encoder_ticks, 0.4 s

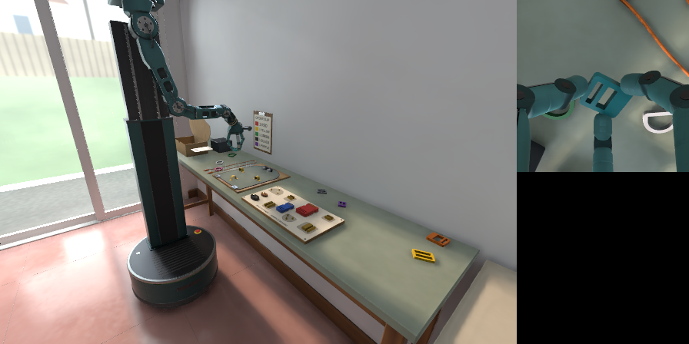R joints -88 10 79 13 -47 159, 77 440 78, 0 7 -100, 23 -97 -6, 36, tips 0 -24 151, 24 14 152, -24 14 152. Torso joints 820. Base. Camera 1296 -268 463, -76 54 -36, 58 81 0
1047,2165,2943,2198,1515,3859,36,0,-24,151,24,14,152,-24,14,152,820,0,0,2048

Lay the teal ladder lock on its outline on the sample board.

1108,2039,3266,2212,1491,3849,22,0,-23,151,20,11,151,-20,12,150,820,0,0,2048
